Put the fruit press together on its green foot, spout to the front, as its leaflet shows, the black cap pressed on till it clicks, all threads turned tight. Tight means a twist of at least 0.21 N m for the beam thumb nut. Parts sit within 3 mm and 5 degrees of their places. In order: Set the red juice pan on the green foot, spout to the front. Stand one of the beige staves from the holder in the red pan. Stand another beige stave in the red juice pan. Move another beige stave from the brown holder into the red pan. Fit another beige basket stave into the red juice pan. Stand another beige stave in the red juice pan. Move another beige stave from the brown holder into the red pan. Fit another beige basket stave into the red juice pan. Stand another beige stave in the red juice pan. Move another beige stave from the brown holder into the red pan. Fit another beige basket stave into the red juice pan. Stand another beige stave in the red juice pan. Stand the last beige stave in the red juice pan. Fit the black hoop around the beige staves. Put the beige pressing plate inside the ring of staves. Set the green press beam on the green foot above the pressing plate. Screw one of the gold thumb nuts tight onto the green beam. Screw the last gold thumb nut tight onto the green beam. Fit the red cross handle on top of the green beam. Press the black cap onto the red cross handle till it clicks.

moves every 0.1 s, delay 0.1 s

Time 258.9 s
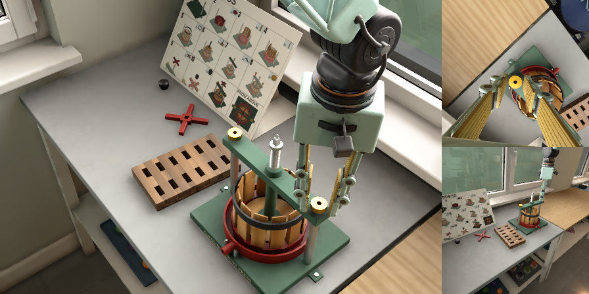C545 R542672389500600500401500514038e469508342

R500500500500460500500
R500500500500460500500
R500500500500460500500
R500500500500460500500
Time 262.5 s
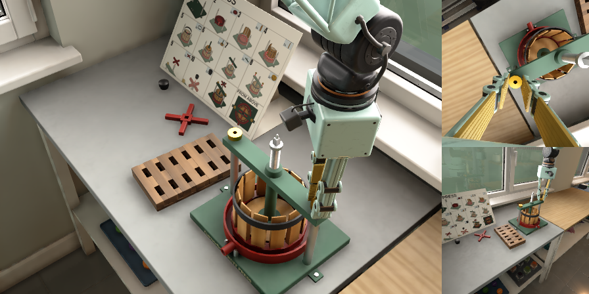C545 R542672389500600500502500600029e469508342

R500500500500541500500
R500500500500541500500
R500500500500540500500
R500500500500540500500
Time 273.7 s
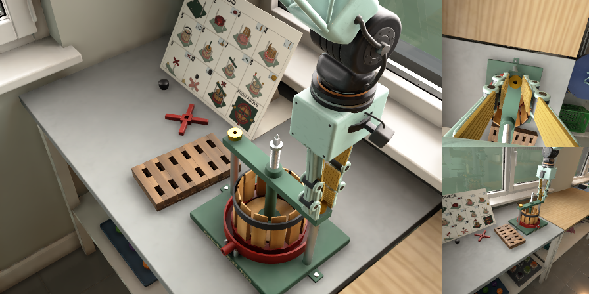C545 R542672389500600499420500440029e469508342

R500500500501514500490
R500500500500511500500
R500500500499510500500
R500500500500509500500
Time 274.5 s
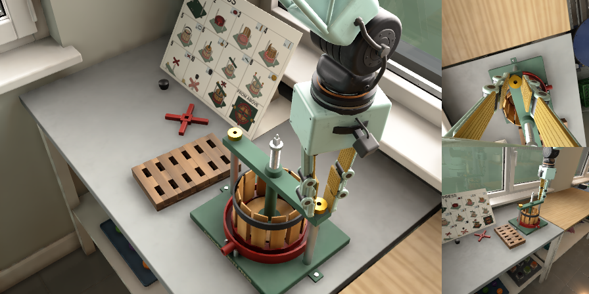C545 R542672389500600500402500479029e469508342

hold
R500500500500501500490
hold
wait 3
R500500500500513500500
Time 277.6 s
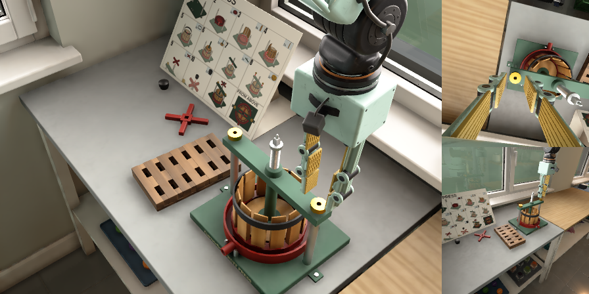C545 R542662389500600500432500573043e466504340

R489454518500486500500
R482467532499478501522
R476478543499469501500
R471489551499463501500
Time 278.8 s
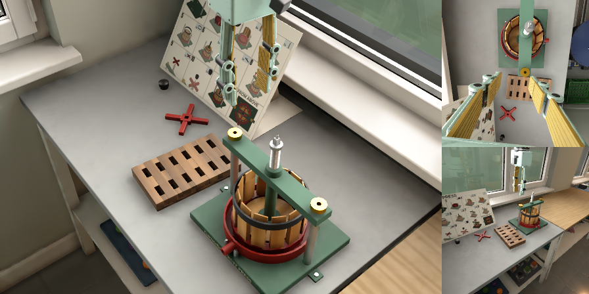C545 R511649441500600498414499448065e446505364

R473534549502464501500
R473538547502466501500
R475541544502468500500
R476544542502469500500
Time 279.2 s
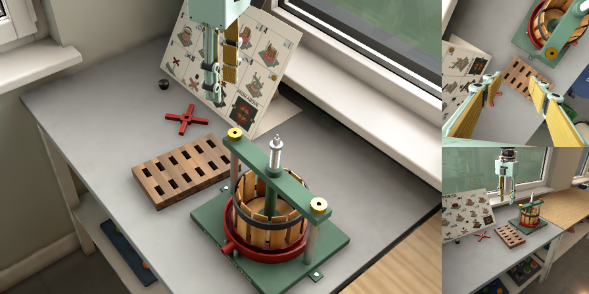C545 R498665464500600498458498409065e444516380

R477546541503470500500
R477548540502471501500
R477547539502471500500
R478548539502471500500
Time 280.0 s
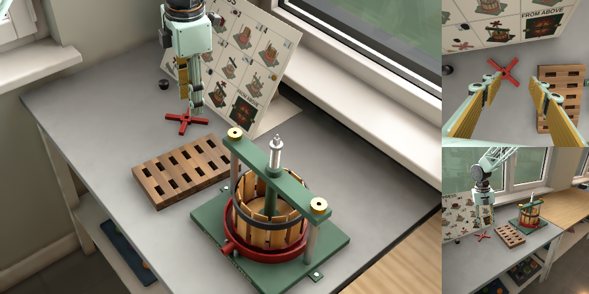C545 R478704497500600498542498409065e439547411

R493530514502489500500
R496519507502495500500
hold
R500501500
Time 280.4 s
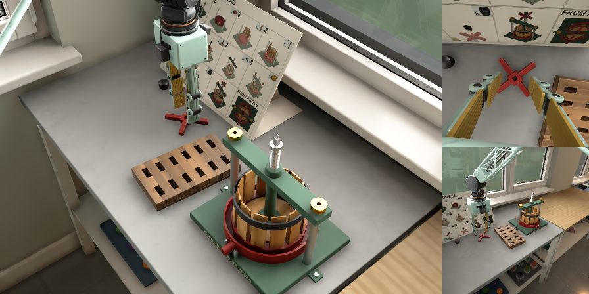C545 R475715502500600499555499416065e438558418

hold
hold
hold
R501511500
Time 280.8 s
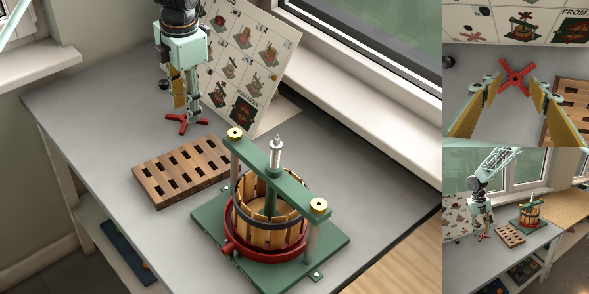C545 R475715502500600500554500416065e438557417

R501520500
R500518500
R499506500500500500472
hold
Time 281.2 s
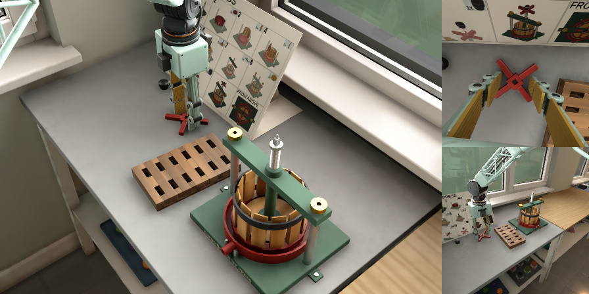C545 R475721502500600499554500416065e439561419

R500501500
hold
hold
hold
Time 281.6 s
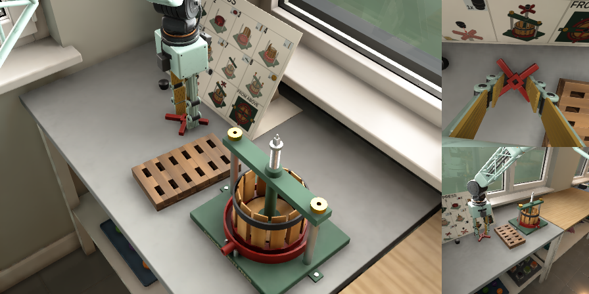C545 R475721502500600500554500416051e439561419

R501498500
R503489497501499500500
R506478492500497500500
R514467483500494500500
R523463474499491500500
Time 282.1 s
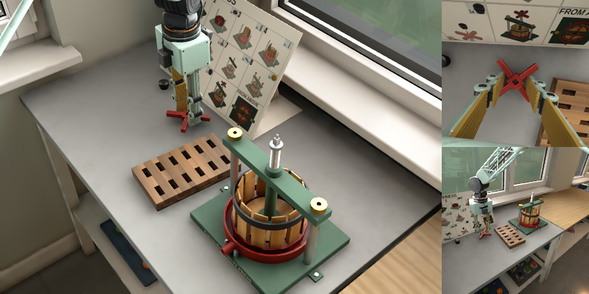C545 R477715500501600501557500418051e439557417

R529460466499489501500
R532460462499488501500
R532461461499488501500
R531462461498488500500
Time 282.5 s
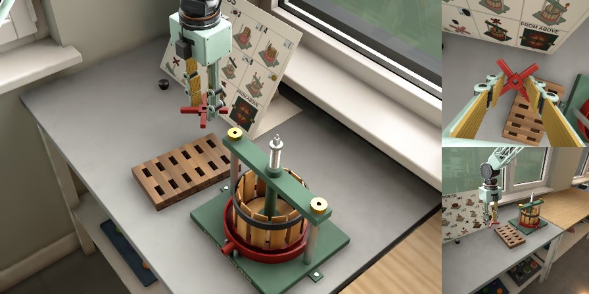C545 R490698485500600502570501429051e444542405

R530462459498487500500
R529462458498487500500
R528461457498487500500
R526462457498487500500
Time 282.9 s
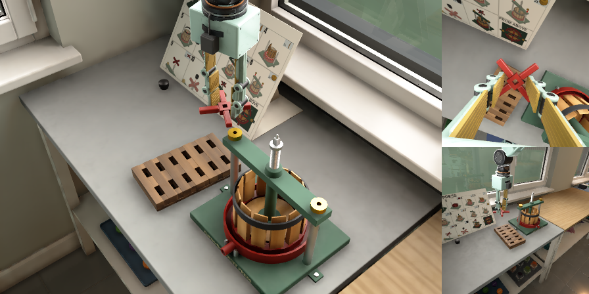C545 R501684470500600502581501441051e449528390

R525462456498487500500
R524461455498487500500
R522462454498487500500
R520462453498488500500
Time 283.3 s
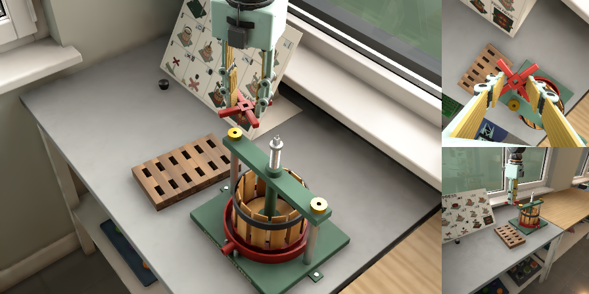C545 R512668451500600502591501458051e451516374

R519462452498488500500
R518463453498487500500
R516469457498488500500
R514477463498490500500
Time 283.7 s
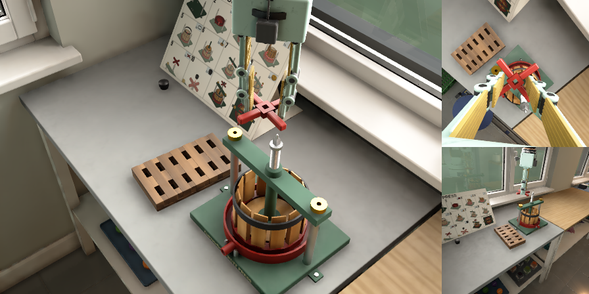C545 R521650429500600502598500479051e451504358

R511489473498493500500
R507499483498496500500
R504503492498498499500
hold
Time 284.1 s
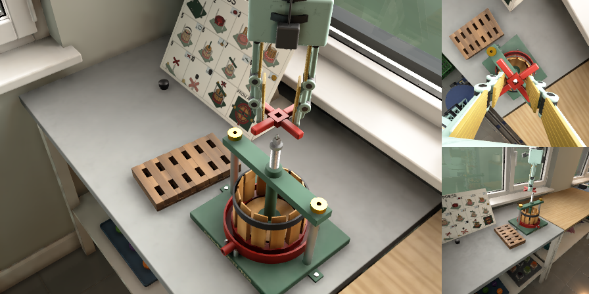C545 R525646419500600501599501487051e451500350

hold
hold
R498500490
R497501481
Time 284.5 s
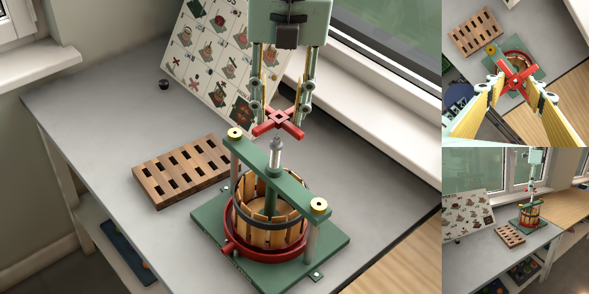C545 R525646418501600500599499488051e451500350

R498501483501500500500
R499501491
R499503497
R500505499
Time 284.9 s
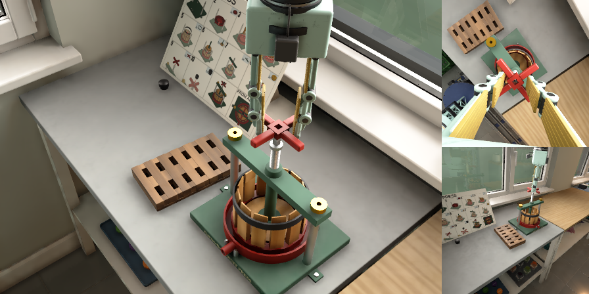C545 R524647412501600501599499488051e450498346

R500509500
R500512500
R500513500
R500512500
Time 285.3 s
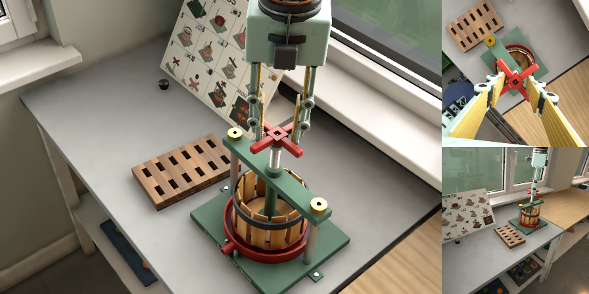C545 R524651412500600500599500488051e451499347

R500507500
hold
hold
R500501500500500500511
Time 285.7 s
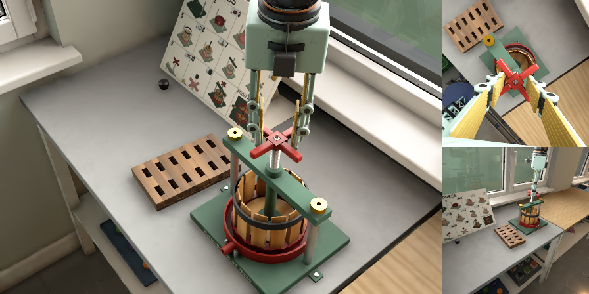C545 R524654412501600500599499488051e452500348

hold
hold
hold
R500495500
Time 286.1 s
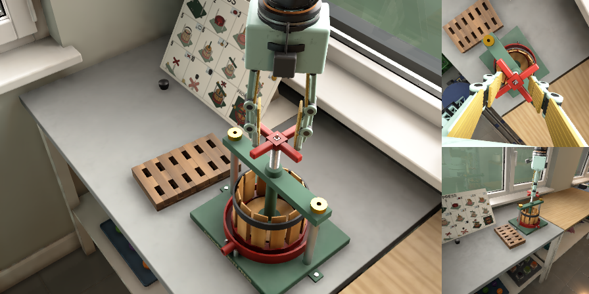C545 R524654412500600500599500488062e452500348

R500486501
R495482508
R489485521500501500500
R482494536500501500488
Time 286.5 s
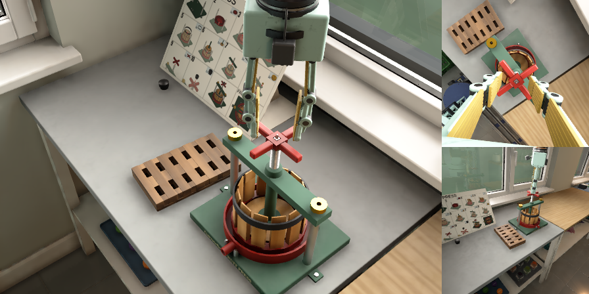C545 R523648414501600501599499488062e450499347

R476500548499502501500
R472504554500502500500
R471508557500502500500
R470510556501502500500
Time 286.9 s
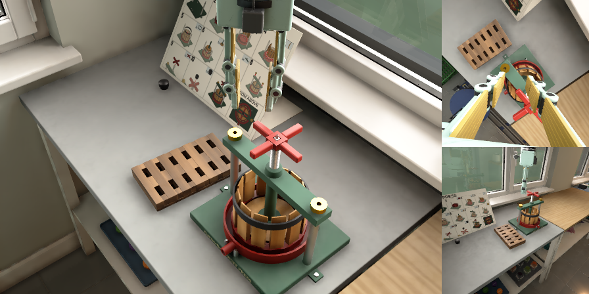C545 R512649435501600499599499485050e446502358

R471513557501502501500
R471515555502502501500
R472517555502502500500
R472520554502502500500
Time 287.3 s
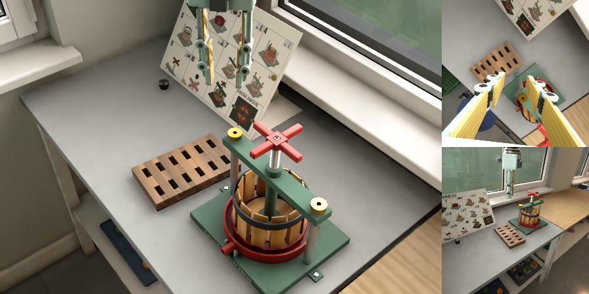C545 R501653456500600498598499482050e442510373

R472522554
R473525553502502500500
R474527552
R474530551502502500500
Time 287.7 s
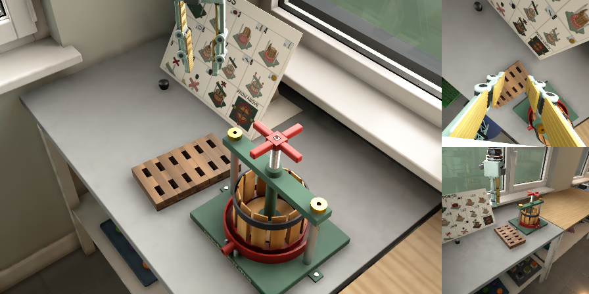C545 R487664482500600498598499478050e438522390

R475532550
R476534550503502500500
R476536548503502500500
R476538547
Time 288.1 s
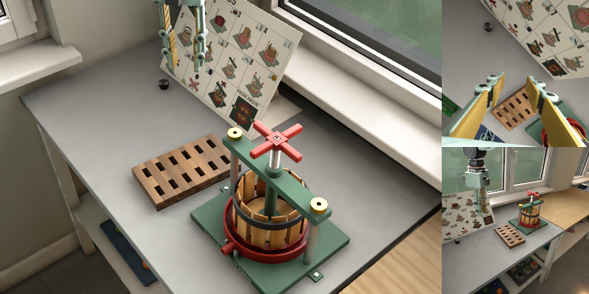C545 R476677503500600498597499476050e434538406

R477540546503501500500
R477540546503502500500
R478540546502502500500
R479540544502502500500
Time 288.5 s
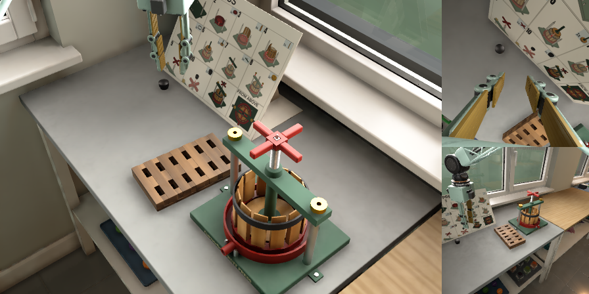C545 R466692520500600498596499474050e430558421

R481541540
R485536531
R491530520
R497519510503501500500
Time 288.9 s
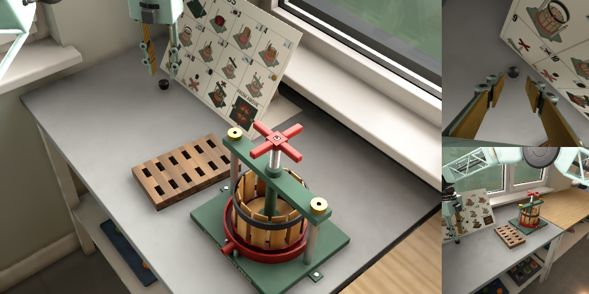C545 R457710538500600497596499472050e425583433

R500508504
hold
hold
hold
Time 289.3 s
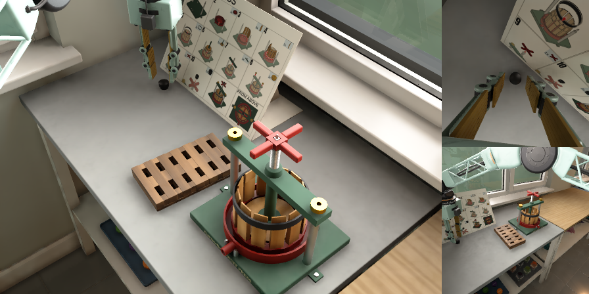C545 R456713539500600499596500471050e425587434

R500507500
R500514500
R500517500
R500513499
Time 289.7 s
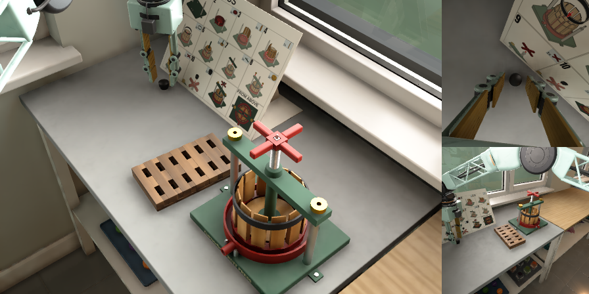C545 R456717539500600500596500471050e425588434

R500508499
R501505500500500500460
hold
hold
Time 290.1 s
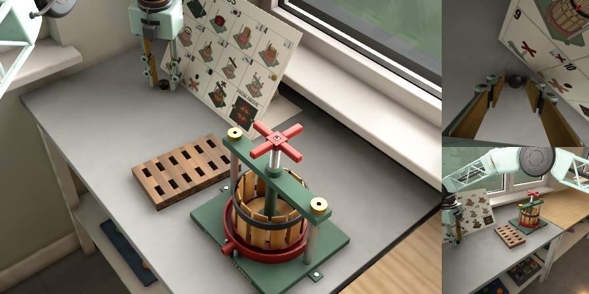C545 R457720539500600500596500471049e425590435

hold
hold
hold
R500498499
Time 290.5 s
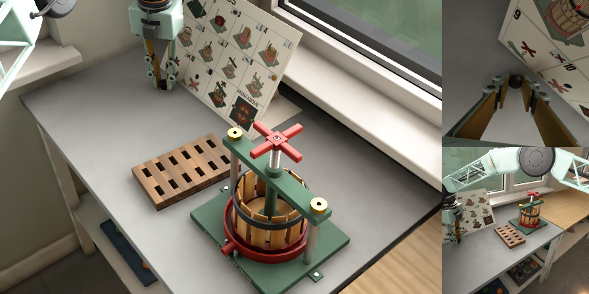C545 R457720539500600500596500471029e425590435

R502489496
R505477490
R513467477
R520463465
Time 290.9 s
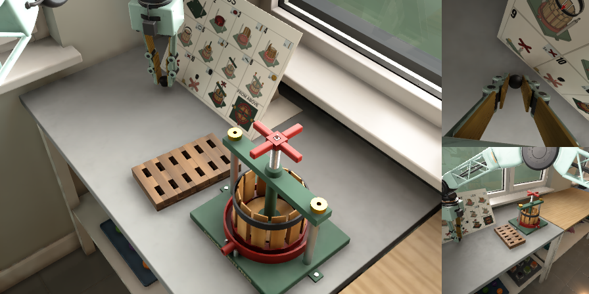C545 R458714536500600500596500471029e426584433

R524462457
R526463453
R527463452
R528464452
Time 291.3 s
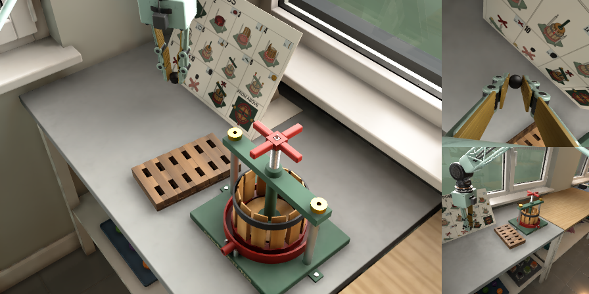C545 R467700520500600502596500471029e431559421

R528465451
R528466451
R528466451
R528467450
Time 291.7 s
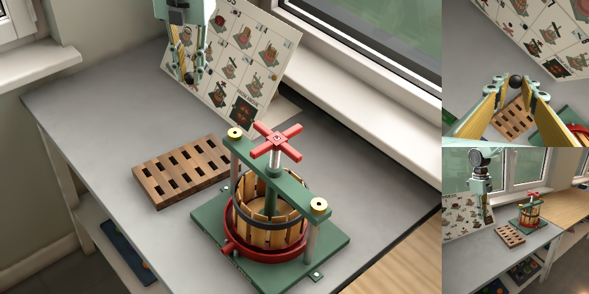C545 R481683497500600502596500471029e437539406

R529468450
R529469450
R529470449
R529471449
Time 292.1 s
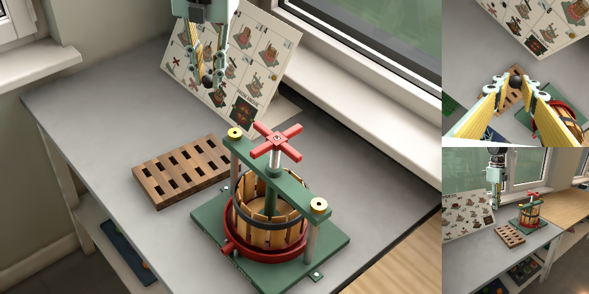C545 R491671478500600502596500471029e441524390

R530471448
R531473448
R531474448
R530474448
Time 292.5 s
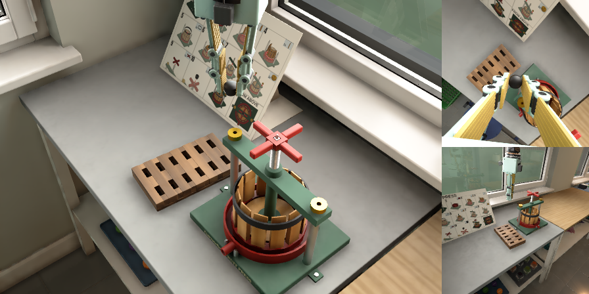C545 R506657453500600502596501471029e445512374

R530475447
R530476447
R530480450
R527486455
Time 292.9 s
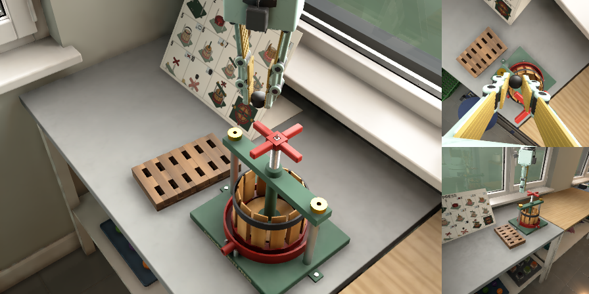C545 R517648434500600502596501471029e448503358

R520496467
R513504479
R506505491
R502502498
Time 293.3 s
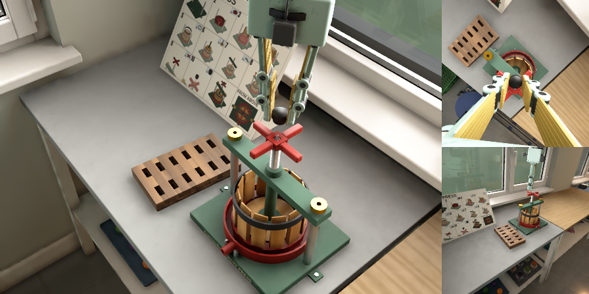C545 R526645418499600501596501471029e451500349

hold
hold
R497501490
R495502481
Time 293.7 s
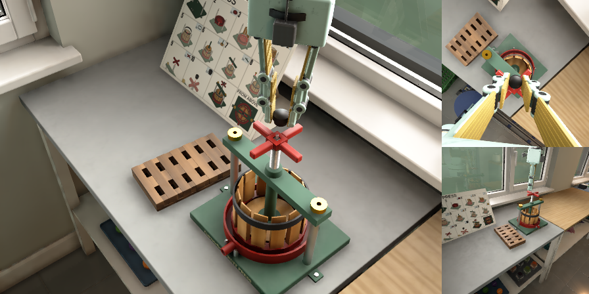C545 R526646418500600500596500471029e451500350

R495502483
R498503492
R500506498
R500508499
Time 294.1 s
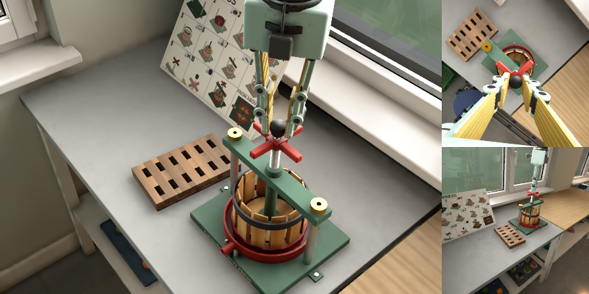C545 R524647412500600501596500471029e450498346

R500508500
R500509501
R500509501
R501511501
